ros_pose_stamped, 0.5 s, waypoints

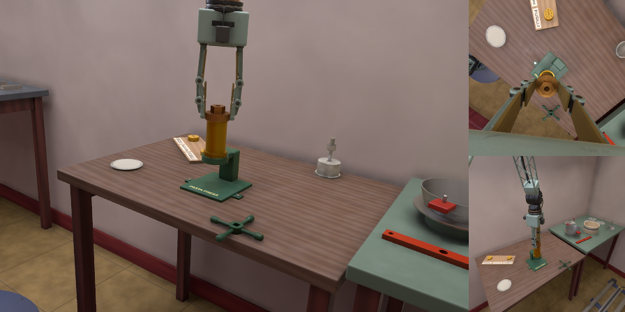R 423 -611 985, 0 0 -100, 50 -87 0, 61. Camera -471 -1132 1198, 84 44 -31, 48 -87 7
pose: {position: {x: 0.4230, y: -0.6109, z: 0.9850}, orientation: {x: -0.966, y: -0.259, z: 0.000, w: 0.002}}
gripper: {position: 0.0615}

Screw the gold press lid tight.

pose: {position: {x: 0.4229, y: -0.6109, z: 0.9848}, orientation: {x: -0.990, y: 0.143, z: 0.000, w: 0.002}}
gripper: {position: 0.0533}
